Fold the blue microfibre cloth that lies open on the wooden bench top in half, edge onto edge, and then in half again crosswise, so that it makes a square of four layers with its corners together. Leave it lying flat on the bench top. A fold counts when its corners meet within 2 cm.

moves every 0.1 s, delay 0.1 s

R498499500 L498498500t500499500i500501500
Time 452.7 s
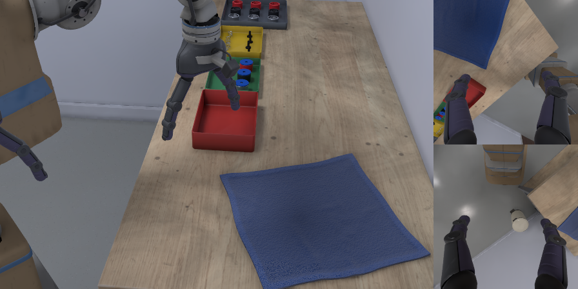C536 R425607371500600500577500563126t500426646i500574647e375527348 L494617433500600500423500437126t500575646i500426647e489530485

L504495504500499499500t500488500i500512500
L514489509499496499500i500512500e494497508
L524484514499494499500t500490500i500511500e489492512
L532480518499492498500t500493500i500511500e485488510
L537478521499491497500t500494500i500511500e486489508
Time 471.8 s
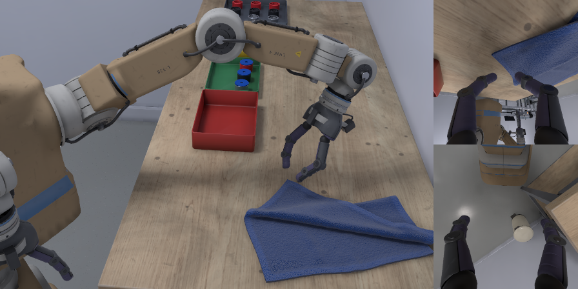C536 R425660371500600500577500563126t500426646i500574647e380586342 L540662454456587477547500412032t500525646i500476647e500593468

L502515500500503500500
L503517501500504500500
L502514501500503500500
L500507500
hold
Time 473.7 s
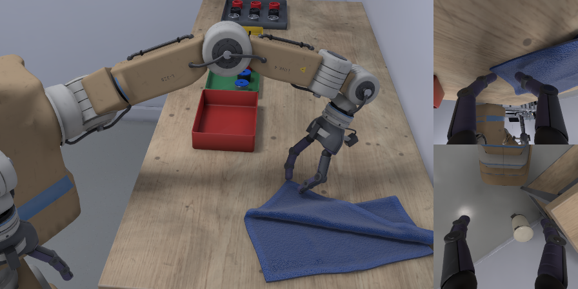C536 R425660371500600500577500563126t500426646i500574647e380586342 L542670454455587479542500409032t500525646i500476647e503599467

L497504500
L497504500
L498504500
L498504500
L498498501
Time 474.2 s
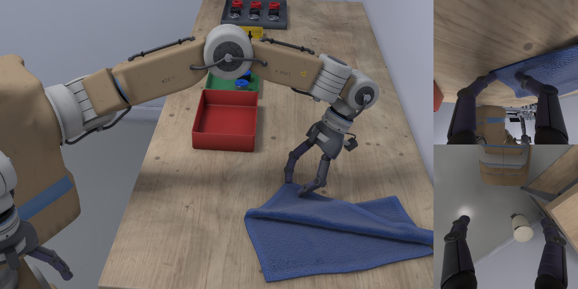C536 R425660372500600500577500563126t500426646i500574647e380586342 L542673454454586480541500409032t500524646i500476647e504601467

hold
hold
L497498500
hold
Li500499500
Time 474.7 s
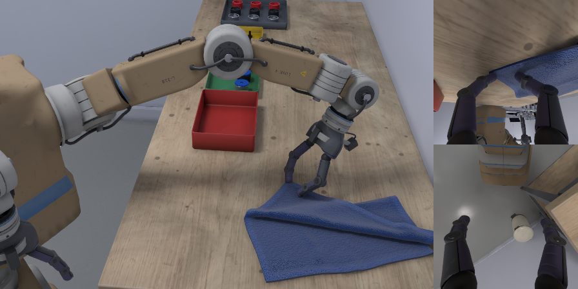C536 R425660372500600500577500563126t500426646i500574647e380586342 L542673454454586479541500409031t500524646i500476647e504601467

L498499500t500495500i500505500
hold
L497500500t500495500i500505500
Lt500495500i500505500
Lt500495500i500505500
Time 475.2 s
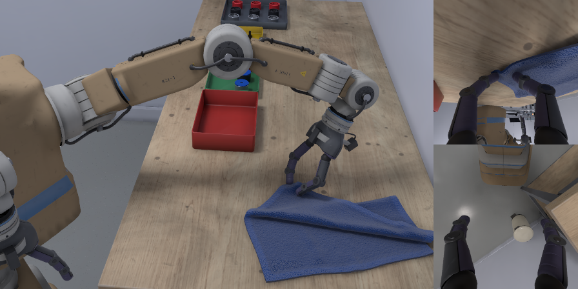C536 R425660371500600500577500563126t500426646i500574647e380586342 L542673454454587479541500409022t500520646i500481647e504601467

Lt500495500i500505500
L497500500t500495500i500505500
Lt500495500i500505500
Lt500495500i500505500
Lt500495500i500505500
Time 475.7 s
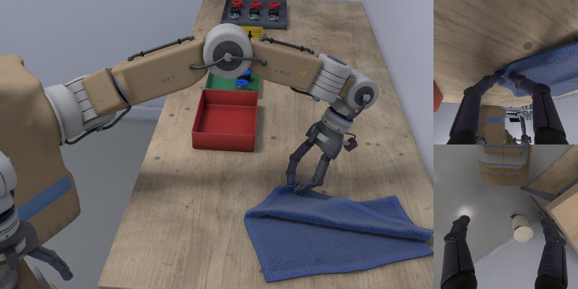C536 R425660371500600500577500563126t500426646i500574647e380586342 L542673454454587479541500409008t500513646i500488647e503601467

Lt500495500i500505500
Lt500494500i500506500
L497501501t500499499i500507499
Lt500493497i500510496
L498501501t500480490i500528485
Lt500469482i500541471
Lt500466478i500545464
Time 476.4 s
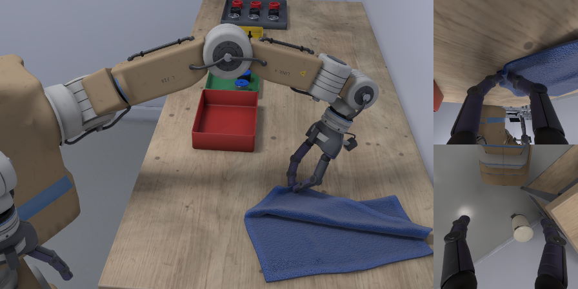C536 R425660371500600500577500563126t500426646i500574647e380586342 L542673454454586479541500409001t500509646i500491647e503601467

hold
Li500545465
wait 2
L497492500497503498500
L497484498495507495500
L497477496493511493500
L496473494491513492500
L496472491491514492500
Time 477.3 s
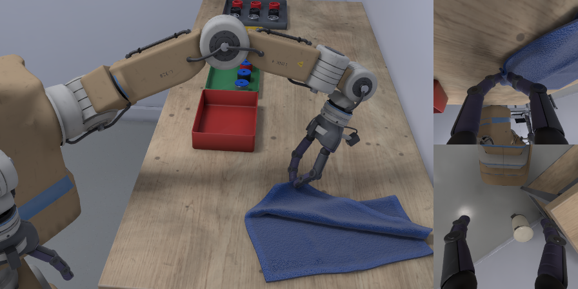C536 R425660372500600500577500563126t500426646i500574647e380586342 L542668453457588478532492406001t500508646i500491647e501595468

L495473489491514491500
L495475487492514491500
L495476485492513490500
L495479483492513489500
L494481481492513489500
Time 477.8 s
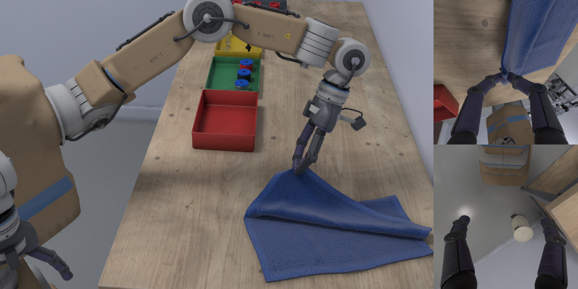C536 R425660371500600500577500563126t500426646i500574647e380586342 L541654447467591474504474404000t500508646i500491647e494584471

L493484479493513489500
L492487478493512488500
L491490475493512487500
L490493474494512487500
L490496473494512486500
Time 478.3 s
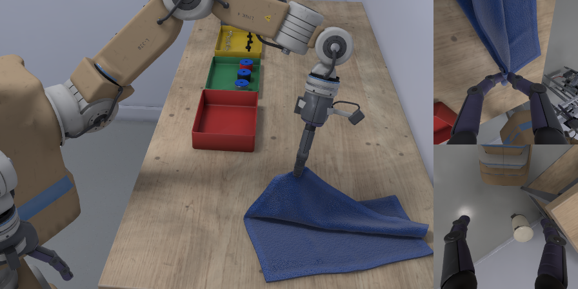C536 R425660371500600500577500563126t500426646i500574647e380586342 L538647435480593468475464410000t500508646i500491647e486574471

L491499472494511485500e489490502
L491502472495510485500e492494505
L491504472495510485500e494497506
L492506473495509485500e496498504
L492508475496509484500t500468479e498499504
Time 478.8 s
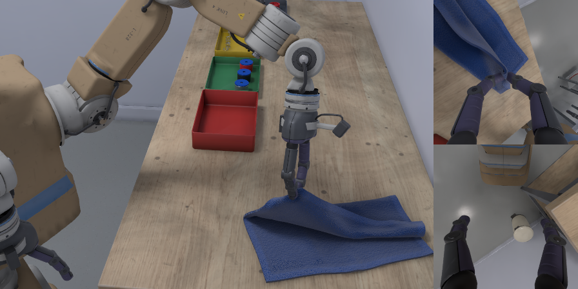C536 R425660371500600500577500563126t500426646i500574647e380586343 L535648420498593462448467421000t500508646i500491647e480569473

L492511476496509483500e502502505
L493514478496508484500e506507507
L495514483497506487500e510510506
L496511488498504490500e510510505
L497505494e507506503
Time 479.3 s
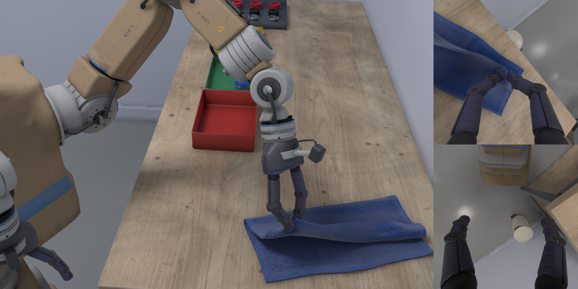C536 R425660371500600500577500563126t500426646i500574647e380586343 L532656407517588456430479432000t500508646i500491647e480571476

L498501498499501498500
hold
hold
hold
hold
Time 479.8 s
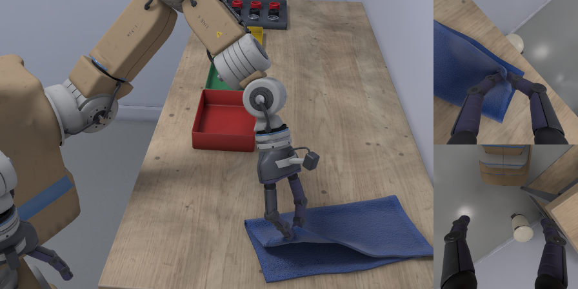C536 R425660372500600500577500563126t500426646i500574647e380586342 L532657406521586454427482434000t500508646i500491647e482572477

L499498501
L500498501
hold
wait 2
L497504494e507505496
L495510490501500500500e513510494
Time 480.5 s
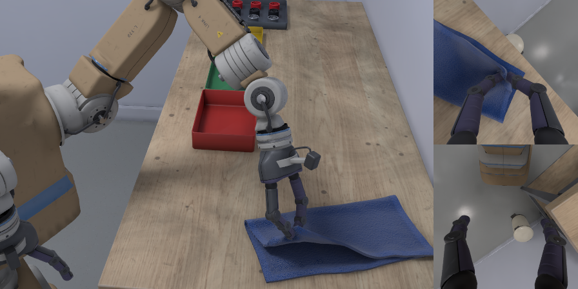C536 R425660371500600500577500563126t500426646i500574647e380586343 L533657406521586454427482434000t500508646i500491647e482572477

L496516492e516515497
L498520497e517518501
L498519500e516519504
L498514501e513516504
L498507500e508510502
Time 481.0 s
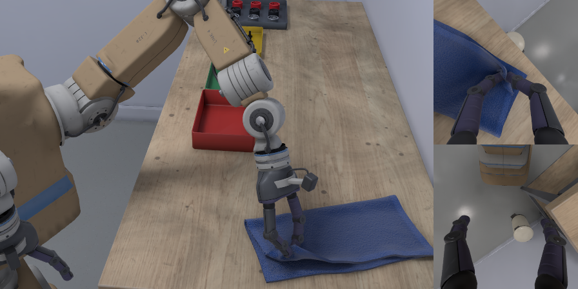C536 R425660372500600500577500563126t500426646i500574647e380586343 L532667403520587455428482433000t500508646i500491647e489579477

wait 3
Lt500469479
Lt500479487i500533478
Lt500501497i500506494
Lt500517500i500486499
Lt500519501i500482500
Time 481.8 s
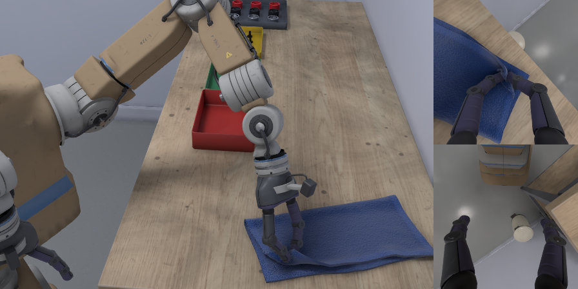C536 R425660371500600500577500563126t500426646i500574647e380586342 L532669403520587455428482433001t500509645i500491647e491582478

Lt500518501i500481501
Lt500506500i500491500
Li500498500
L498497501t500498500
hold
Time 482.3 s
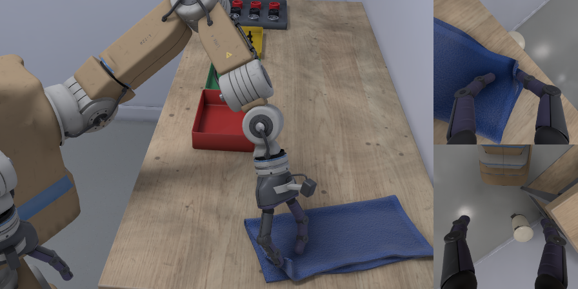C536 R425660371500600500577500563126t500426646i500574647e380586342 L532669403520587455427482433039t500528646i500473646e491582478

L498497500
L495497497
L491497493
L487497490
L484497488
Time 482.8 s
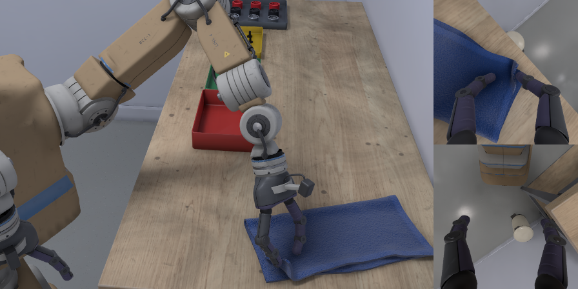C536 R425660372500600500577500563126t500426646i500574647e380586342 L530668401520587455428482433036t500527646i500474646e490581477

L482497487e502500491
L482496486e503503493
L484493487e502501493
L486490490e501499495
L490483494497495500500e500500502
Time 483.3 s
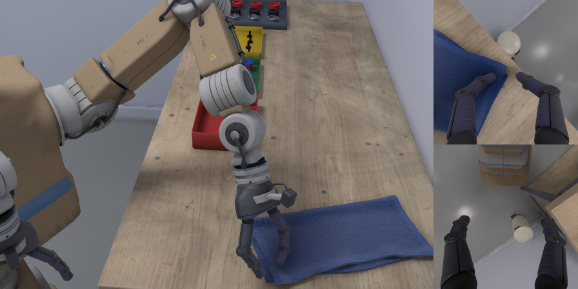C536 R425660371500600500577500563126t500426646i500574647e380586343 L522667394520587455428482433036t500527646i500474646e490580473

L495479498495489500500e497499507
L499481501494485501500
L501487503494484502500
L504490504493483503500
L507492506493483503500
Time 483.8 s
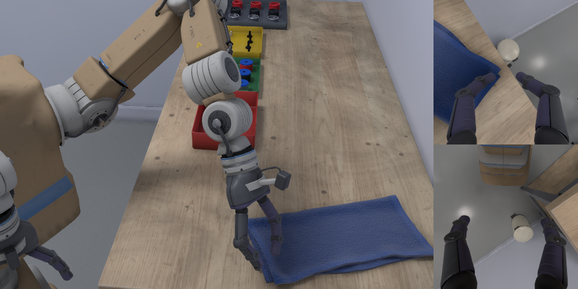C536 R425660372500600500577500563126t500426646i500574647e380586343 L521659393529583453442475422036t500527646i500474646e489579477

L509492508493483503500
L509493509493483503500
L510495509493483503500
L511496509493483502500
L510497509494483502500
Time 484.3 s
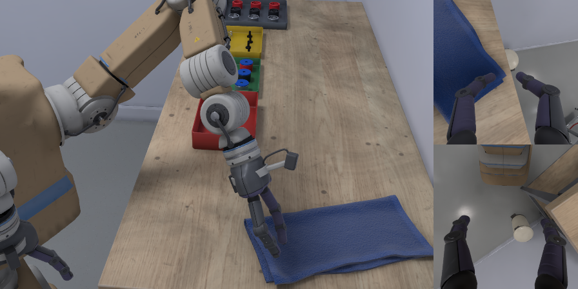C536 R425660372500600500577500563126t500426646i500574647e380586343 L526656397539579452471461412036t500527646i500474646e488580481

L509497508494483503500
L508497507494484506500
L508498507494485508500
L508498506494485509500
L507498506494485509500
